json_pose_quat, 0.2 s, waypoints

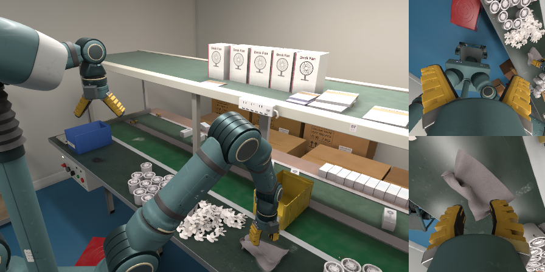R 304 -559 78, 0 0 -100, 28 -96 0, 45. L 392 -35 497, 0 0 -100, 0 -100 0, 87. Camera -443 -348 796, 91 -1 -40, -1 -100 0
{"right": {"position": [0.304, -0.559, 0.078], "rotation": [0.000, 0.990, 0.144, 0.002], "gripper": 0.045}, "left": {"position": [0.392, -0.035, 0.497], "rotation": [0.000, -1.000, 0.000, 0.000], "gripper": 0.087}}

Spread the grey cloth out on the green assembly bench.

{"right": {"position": [0.313, -0.553, 0.074], "rotation": [0.002, 0.974, 0.225, 0.001], "gripper": 0.044}}
